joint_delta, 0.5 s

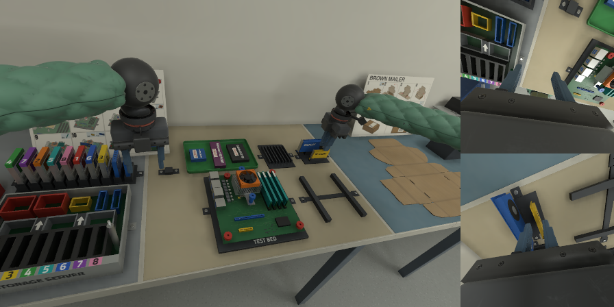R joints 85 57 -87 101 -93 89 -40, 788 -358 887, -1 0 -100, -99 11 1, 22. L joints 110 63 -106 123 98 -86 -115, 633 301 983, 0 0 -100, 11 -99 0, 60. Torso joints 587. Base. Camera 208 247 1380, 72 -27 -64, -23 -96 14

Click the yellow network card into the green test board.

R492500498506492489456500 B500500500
